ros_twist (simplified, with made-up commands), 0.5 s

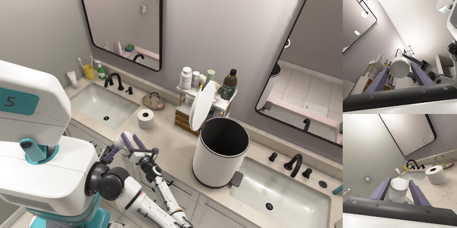R 381 -162 206, 72 69 -4, 50 -56 -65, 65. L 364 -113 150, 26 -62 74, -96 -7 28, 78. Camera -239 -463 1104, 67 10 -73, 19 -98 4

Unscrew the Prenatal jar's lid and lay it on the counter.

right_twist: {linear: {x: 0.000, y: 0.000, z: 0.000}, angular: {x: 0.00, y: 0.00, z: 0.00}}
right_gripper: {position: 0.049}
left_twist: {linear: {x: 0.001, y: -0.001, z: 0.001}, angular: {x: 0.00, y: 0.00, z: 0.00}}
left_gripper: {position: 0.050}
